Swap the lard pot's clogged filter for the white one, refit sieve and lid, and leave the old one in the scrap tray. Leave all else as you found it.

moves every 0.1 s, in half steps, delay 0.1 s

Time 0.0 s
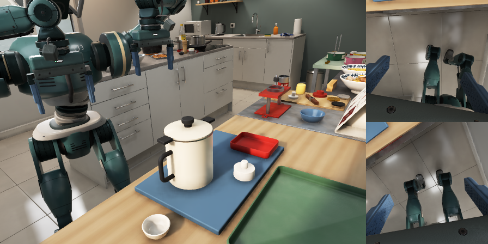C523 R425549398501600500417501444110e354507377 L475541454500600499417500444110e493486527

hold
R500494500 L500494500
R500480500e500482500 L500480500e500482500
R500464500e500464500 L500464500e500464500
R500452500e500454500 L500452500e500454500
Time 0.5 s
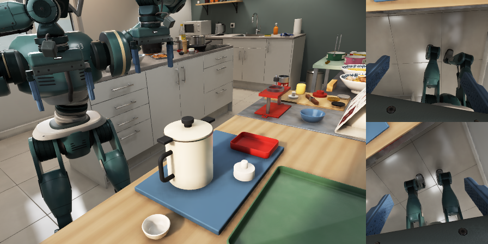C523 R425544398501600500417501444110e354503377 L475536453500600499417500444110e492482527

R500452500e501454502 L500452500e498454501
R500456500e500456500 L500456500e500456500
R500468500e499462498 L500468500e503460500
R500486500 L500486500
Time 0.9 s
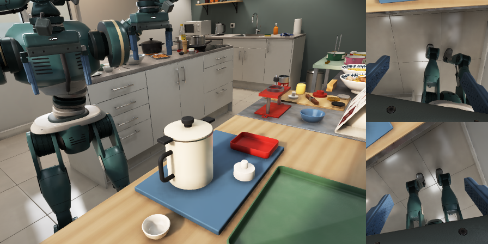C523 R425535398501600500417501444110e354494377 L475527454501600499417500444110e492472527

hold
hold
hold
hold
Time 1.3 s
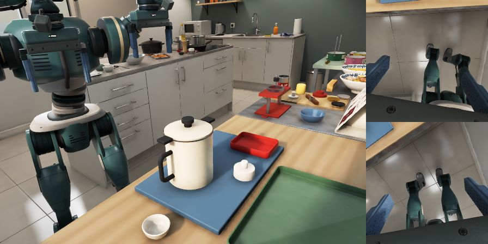C523 R425535398501600500417501444110e354494377 L475527454500600499417500444110e493472527

hold
B501502501
B503506502
B505511504
B508515506
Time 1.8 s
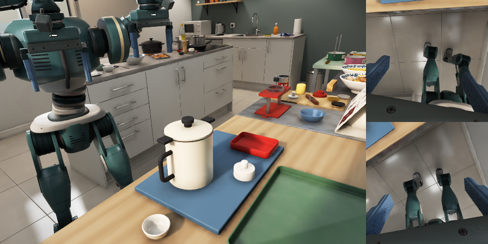C523 R427535398501600500417501444110e357494377 L477527454501600499417500444110e495472528

B510519508
B512523510
B513527511
B514530512
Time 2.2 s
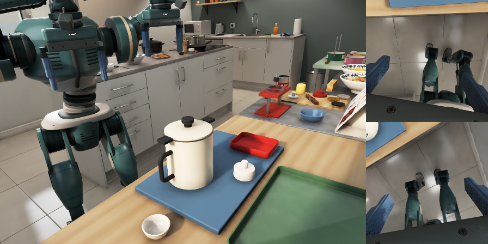C523 R439535401501600500419501442110e371494378 L488527458501600499419500442110e504472533

B516532513
B517535514
B518536515
B518537515
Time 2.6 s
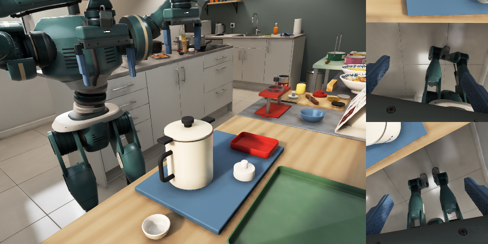C523 R459535406501600500421501439110e392494381 L505527465501600499421500439110e519472540

B519538515
B519539515
B519538516
B518537515
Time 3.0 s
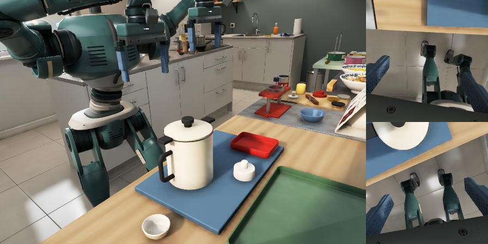C523 R481535412501600500424501435110e415494384 L524527473501600499424500435110e535472550

B517536514
B517534514
B516531513
B514529512
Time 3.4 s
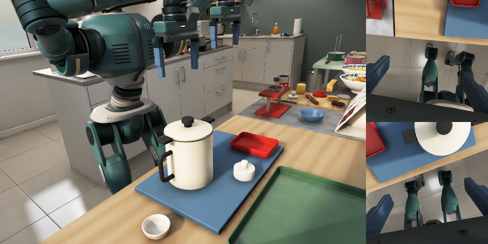C523 R501535419501600500427501432110e436494388 L542527482500600499427500432110e548472558

B512526510
B511522509
B509518508
B507514506
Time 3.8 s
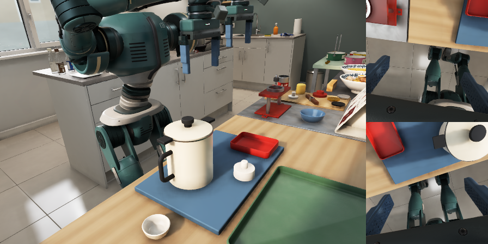C523 R515535425501600500429501430110e450494391 L554527489500600499429500430110e557472565

B505510504
B503506502
hold
hold
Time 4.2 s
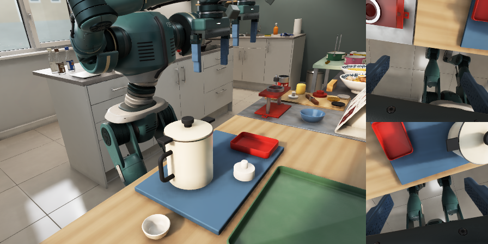C523 R520535427501600500430501429110e454494392 L558527491500600499430500429110e560472567

hold
hold
hold
E493502
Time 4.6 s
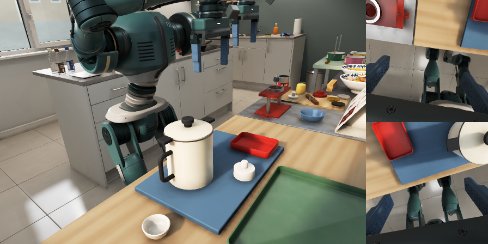C523 R520535427501600500430501429110e454494392 L558527491501600499430500429110e560472567

E471509
E439518
E411527
E398531
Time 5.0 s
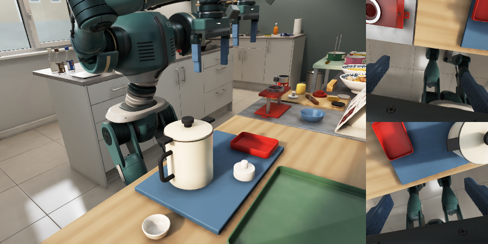C523 R520535427501600500430501429110e454494392 L558527491501600499430500429110e560472567

E408528
E436519
hold
hold
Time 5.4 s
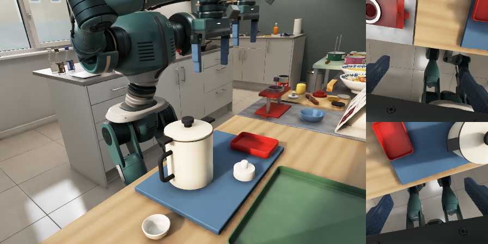C523 R520535427501600500430501429110e454494392 L558527491501600499430500429110e560472567

hold
hold
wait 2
R500490500500506500460
R500478500500512500460
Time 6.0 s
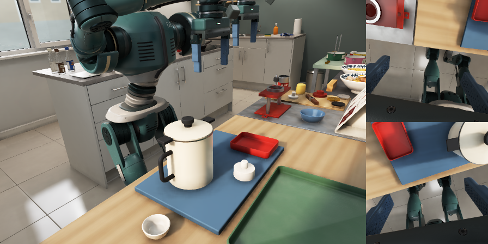C523 R520535427501600500429501429110e454493392 L558527491501600499430500429110e560472567

R499462497500522500460
R499450494500530500460
R495448490499536502461
R493452486499538502500
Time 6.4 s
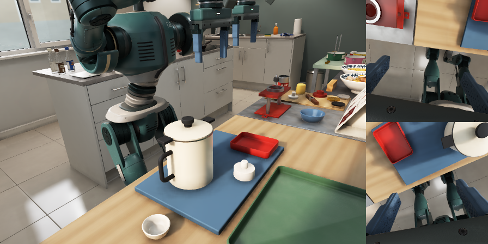C523 R519526426501600500418501443077e453488394 L558527491501600499430500429110e560472567

R490460479500538500500e481470507
R487470472500536500500e471462508
R484478466500538500500e467470503
R480486461500538500500
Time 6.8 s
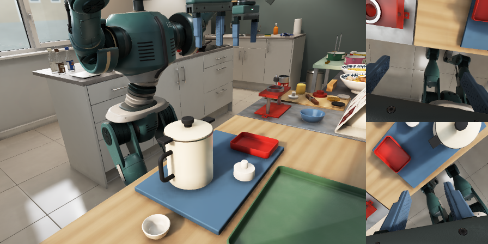C523 R517518421500600500405500468052e448482396 L558527491501600499430500429110e560472567

R477498454500538500500
R473506449500536500500
R471512446499536502500
R470518443499538502500
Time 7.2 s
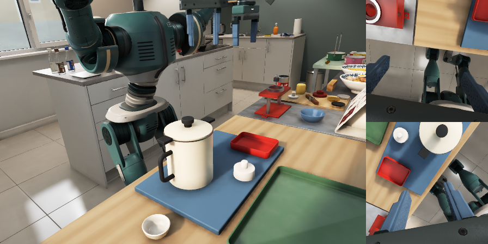C523 R512518411500600501400500496052e440483392 L558527491501600499430500429110e560472567

R472524444500538500500
R474528448498538499500
R477532454498538499500
R478536460500536500500e469512492
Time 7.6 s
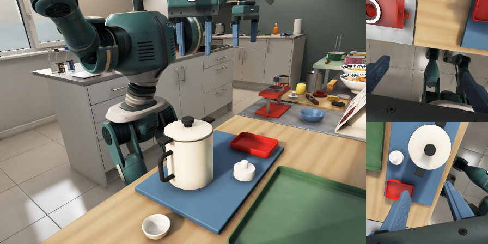C523 R506523399500600500403500525052e433487389 L558527491501600499430500429110e560472567

R481542466500536500500
R485544471499538502500
R489550476500538500500
R490556482500536500500
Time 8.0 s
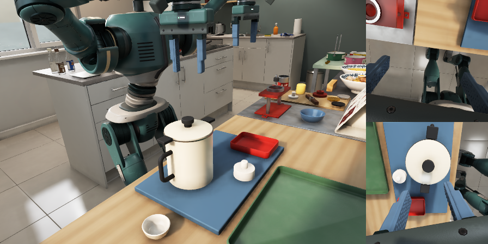C523 R502532392500600500414500551052e428490387 L557527491501600499430500429110e560472567

R493558488500536500500
R496558495500534500500
R498544499498524499500
R498530499500516500500
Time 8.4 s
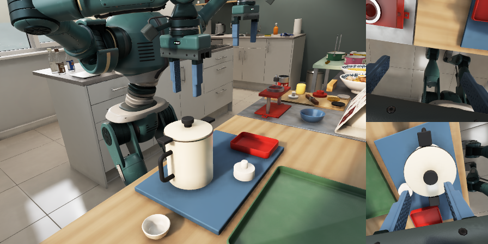C523 R501545390500600500429500571052e426494386 L558527491501600499430500429110e560472567

R500514500500508500500
hold
hold
hold
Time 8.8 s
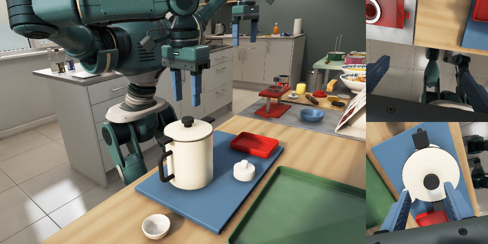C523 R501547390500600500433500574052e426495385 L558527491501600499430500429110e560472567

R501508503500500500496
R500520504
R499540509e501504498
R500552512e500512496
R501552510e503516495
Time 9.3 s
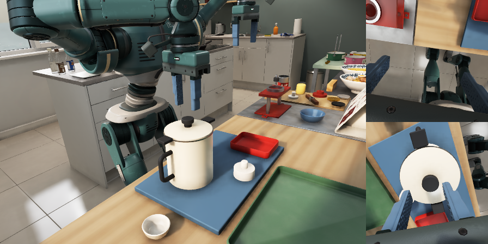C523 R501553391500600500433500575048e426497385 L558527491501600499430500429110e560472567

R498548506
R499536502
R500524500500498500473
R500514500
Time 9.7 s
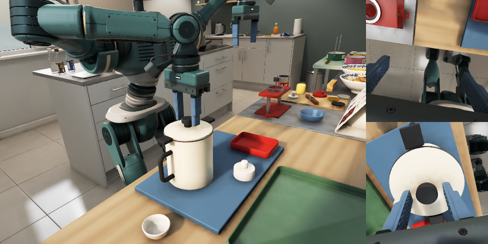C523 R501562392500600500433500574048e427500384 L558527491501600499430500429110e560472567

R500506500500500500500
hold
hold
hold
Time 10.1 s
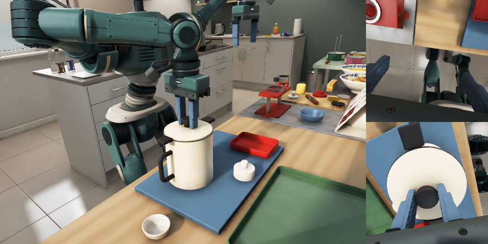C523 R501564392500600500433500574031e427500384 L558527491501600499430500429110e560472567

R500498500
R500486500
R501470503
R507450514500498500500
R514436533500494500500
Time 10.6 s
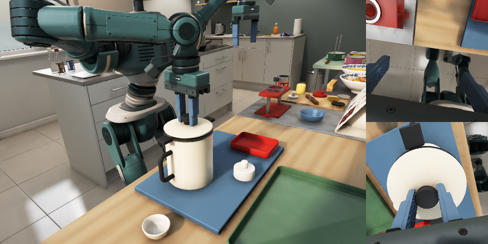C523 R501560393500600500433500574031e427498384 L558527491501600499430500429110e560472567

R524438556500488500500
R531450577500482500500
R537458588500480500500e554464520
R538464589500480500500
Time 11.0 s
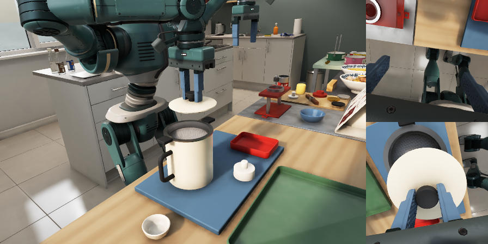C523 R507548406500600500426500567031e436491388 L558527491501600499430500429110e560472567

R538482589500480500500
R536510585500480500500
R527550565502486501500
R516582539
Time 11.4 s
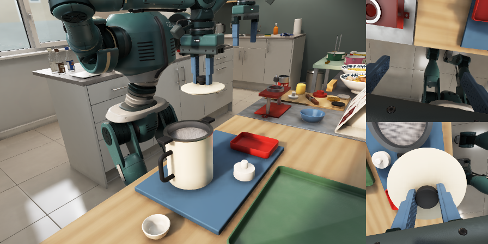C523 R514546425500600499417500555031e449490392 L558527491501600499430500429110e560472567

R506600516e523536493
R501604506501500498500e516536494
R499604502e514542493
R497602501
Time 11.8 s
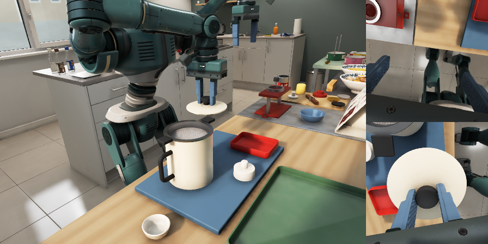C523 R516568428500600500416500555031e454498391 L558527491501600499430500429110e560472567

R498600499
R500598500
R500580500
R499560502
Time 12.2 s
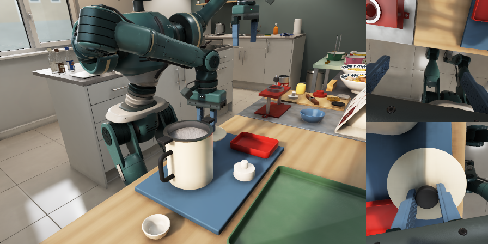C523 R516590428499600500416499555031e458509390 L558527491501600499430500429110e560472567

R500540500
R500526500
hold
R500502500
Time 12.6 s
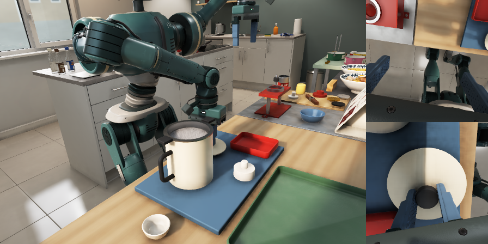C523 R516598428500600500416500555031e459513390 L558527491501600499430500429110e560472567

hold
hold
R500498500500500500514
hold
hold
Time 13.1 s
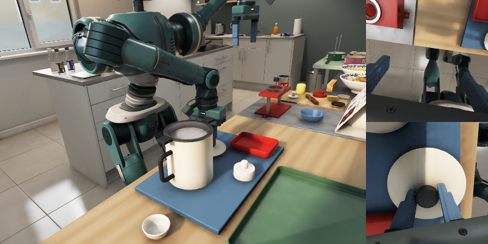C523 R516597428500600500416500555042e459513390 L558527491501600499430500429110e560472567

R498496499
R498484499
R500466500500500500503
R500446500500502500500
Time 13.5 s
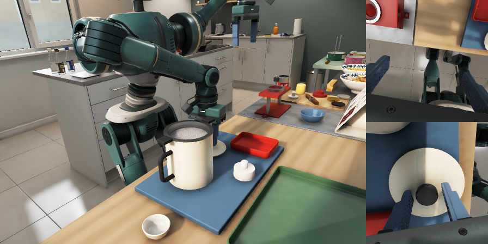C523 R516594428500600500416500555048e458511390 L558527491501600499430500429110e560472567

R501426498500506500500
R500410488500514500500e477448499
R502400475500518500500e469444499
R499400457500520500500
